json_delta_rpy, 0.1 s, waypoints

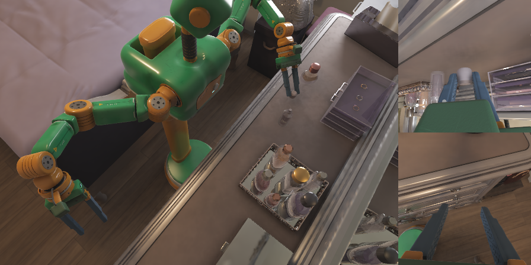R 152 -543 1134, 47 -18 -86, -35 -94 0, 54. L 352 241 1066, 64 -43 -63, 56 83 0, 24. Camera 427 -408 1818, -29 34 -89, 78 63 -1

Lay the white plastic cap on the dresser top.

{"right": {"position": {"x": -0.8, "y": -1.0, "z": -0.2}, "rotation": {"roll": 0.1, "pitch": 0.0, "yaw": 0.2}}, "left": {"position": {"x": 4.9, "y": -1.5, "z": -26.5}, "rotation": {"roll": -1.5, "pitch": -1.3, "yaw": 0.4}, "grip": 0.00}}
